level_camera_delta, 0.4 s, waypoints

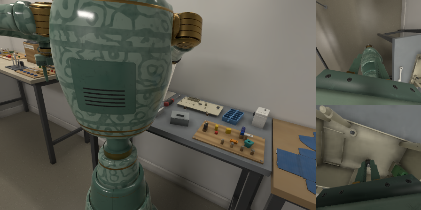R -156 427 1115, -2 100 -3, -100 -2 7, 12. L -523 309 912, 0 100 0, 80 0 60, 38. Base. Camera 1332, 3 42 91, 100 -7 0

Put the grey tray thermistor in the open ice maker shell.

R500510501494500503488 L500500500 B500500500
